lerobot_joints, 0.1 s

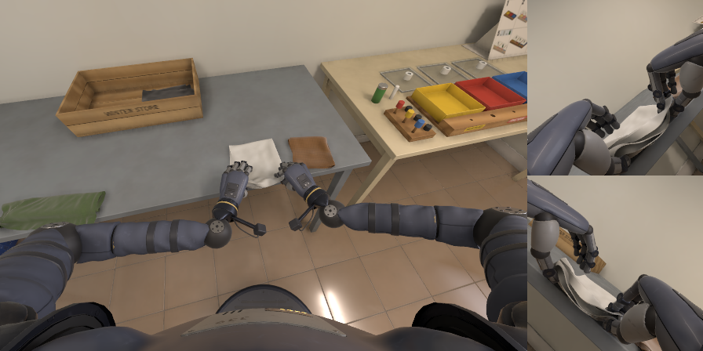R joints 48 45 -96 106 -59 -40 118, 520 -54 23, 59 39 -70, 59 39 71, 2, tips 16 35 125, 24 51 126, 3 52 126, -13 48 122, -28 49 109. L joints 38 38 -91 114 -47 -68 99, 498 54 36, 69 -15 -71, -69 15 -71, 42, tips 15 -18 125, 21 -75 125, 4 -75 125, -12 -76 122, -28 -78 109. Torso joints 691. Base. Head 0 55. Camera 121 0 592, 57 0 -82, 0 -100 0
{"right_j1.pos": 47.8, "right_j2.pos": 44.8, "right_j3.pos": -96.5, "right_j4.pos": 105.9, "right_j5.pos": -58.6, "right_j6.pos": -40.2, "right_j7.pos": 117.9, "right_grip.pos": 2, "right_thumb_x.pos": 16.2, "right_thumb_y.pos": 34.7, "right_thumb_z.pos": 125.5, "right_index_x.pos": 24.4, "right_index_y.pos": 51.4, "right_index_z.pos": 126.0, "right_middle_x.pos": 3.0, "right_middle_y.pos": 52.4, "right_middle_z.pos": 125.7, "right_ring_x.pos": -13.1, "right_ring_y.pos": 48.1, "right_ring_z.pos": 121.6, "right_little_x.pos": -27.7, "right_little_y.pos": 49.2, "right_little_z.pos": 109.4, "left_j1.pos": 38.5, "left_j2.pos": 37.5, "left_j3.pos": -90.9, "left_j4.pos": 113.5, "left_j5.pos": -47.0, "left_j6.pos": -68.4, "left_j7.pos": 99.0, "left_grip.pos": 44, "left_thumb_x.pos": 14.7, "left_thumb_y.pos": -18.3, "left_thumb_z.pos": 124.8, "left_index_x.pos": 20.8, "left_index_y.pos": -75.3, "left_index_z.pos": 125.5, "left_middle_x.pos": 4.4, "left_middle_y.pos": -75.0, "left_middle_z.pos": 125.4, "left_ring_x.pos": -12.3, "left_ring_y.pos": -75.8, "left_ring_z.pos": 121.6, "left_little_x.pos": -27.6, "left_little_y.pos": -77.5, "left_little_z.pos": 109.5, "t1.pos": 691.0, "forward.pos": 0.0, "left.pos": 0.0, "turn_left.pos": 0.0, "pan.pos": 0.1, "tilt.pos": 55.0}

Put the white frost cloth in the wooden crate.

{"right_j1.pos": 47.7, "right_j2.pos": 44.5, "right_j3.pos": -96.5, "right_j4.pos": 105.4, "right_j5.pos": -58.7, "right_j6.pos": -40.0, "right_j7.pos": 118.0, "right_grip.pos": 0, "right_thumb_x.pos": 17.2, "right_thumb_y.pos": 60.4, "right_thumb_z.pos": 115.4, "right_index_x.pos": 19.9, "right_index_y.pos": 36.7, "right_index_z.pos": 120.5, "right_middle_x.pos": 4.0, "right_middle_y.pos": 45.3, "right_middle_z.pos": 122.1, "right_ring_x.pos": -12.7, "right_ring_y.pos": 47.5, "right_ring_z.pos": 122.0, "right_little_x.pos": -28.0, "right_little_y.pos": 48.9, "right_little_z.pos": 108.7, "left_j1.pos": 38.9, "left_j2.pos": 37.6, "left_j3.pos": -90.3, "left_j4.pos": 112.8, "left_j5.pos": -46.4, "left_j6.pos": -67.3, "left_j7.pos": 99.3, "left_grip.pos": 42, "left_thumb_x.pos": 14.7, "left_thumb_y.pos": -19.3, "left_thumb_z.pos": 124.8, "left_index_x.pos": 20.8, "left_index_y.pos": -74.3, "left_index_z.pos": 125.5, "left_middle_x.pos": 4.5, "left_middle_y.pos": -74.6, "left_middle_z.pos": 125.4, "left_ring_x.pos": -12.3, "left_ring_y.pos": -75.6, "left_ring_z.pos": 121.6, "left_little_x.pos": -27.6, "left_little_y.pos": -77.4, "left_little_z.pos": 109.4, "t1.pos": 690.8, "forward.pos": -0.1, "left.pos": 0.0, "turn_left.pos": 0.0, "pan.pos": 0.1, "tilt.pos": 55.1}
